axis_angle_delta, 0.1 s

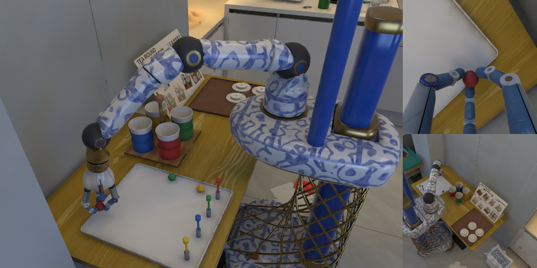R 509 468 789, 10 13 -99, 97 21 12, 24, tips 0 -18 147, 18 10 147, -19 10 147. Base. Camera -36 970 1558, 30 -74 -60, -93 -37 -1

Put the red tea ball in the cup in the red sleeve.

position: -0.7 -3.9 2.5; rotation: -0.01 0.00 -1.00 2.9; gripper: 1.0; thumb: 0.0 0.4 -0.1; index: -0.7 -0.3 -0.3; middle: 0.7 -0.3 -0.2
base: 0.0 0.0 0.0
